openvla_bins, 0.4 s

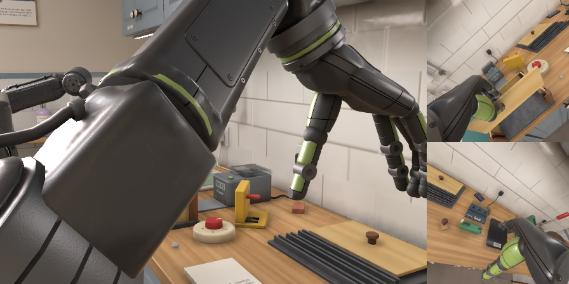R 139 42 413, 0 99 17, 98 -4 20, 96, tips 15 -12 123, 21 106 124, 4 106 125, -13 107 122, -28 104 102. L -224 17 1128, 13 98 17, -95 17 -26, 0, tips 17 -38 123, 21 -53 126, 4 -51 125, -13 -48 121, -27 -48 108. Base. Camera 406, -1 -99 -17

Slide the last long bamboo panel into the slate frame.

128 128 128 128 128 128 255 128 128 128 128 128 128 128 128 128 128 128 128 128 128 128 117 143 136 128 128 128 0 128 128 128 128 128 128 128 128 128 128 128 128 128 128 128 128 128 128
